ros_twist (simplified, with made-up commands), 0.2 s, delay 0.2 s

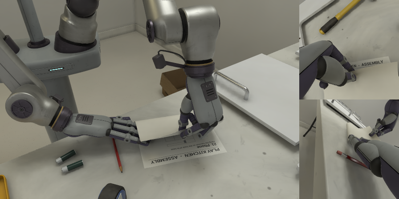R 513 254 706, 7 27 -96, 16 95 28, 29, tips 61 115 82, 33 158 107, 5 163 118, -22 161 105. L 582 440 798, -29 -25 -93, -87 -35 36, 0, tips 17 -43 138, 23 -56 138, 5 -36 93, -11 -28 70. Camera 1000 293 1222, -79 12 -60, 18 98 -4

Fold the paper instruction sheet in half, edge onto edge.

right_twist: {linear: {x: -0.002, y: -0.084, z: 0.010}, angular: {x: 0.00, y: 0.00, z: 0.00}}
right_gripper: {position: 0.033}
right_thumb: {thumb_x: 0.000, thumb_y: 0.000, thumb_z: 0.000}
right_index: {index_x: 0.000, index_y: 0.000, index_z: 0.000}
right_middle: {middle_x: 0.000, middle_y: 0.012, middle_z: -0.017}
right_ring: {ring_x: 0.000, ring_y: 0.000, ring_z: 0.000}
left_twist: {linear: {x: 0.000, y: 0.000, z: 0.000}, angular: {x: 0.00, y: 0.00, z: 0.00}}
left_gripper: {position: 0.000}
left_thumb: {thumb_x: 0.000, thumb_y: 0.000, thumb_z: 0.000}
left_index: {index_x: 0.000, index_y: 0.000, index_z: 0.000}
left_middle: {middle_x: 0.000, middle_y: 0.003, middle_z: -0.006}
left_ring: {ring_x: 0.000, ring_y: 0.000, ring_z: 0.000}
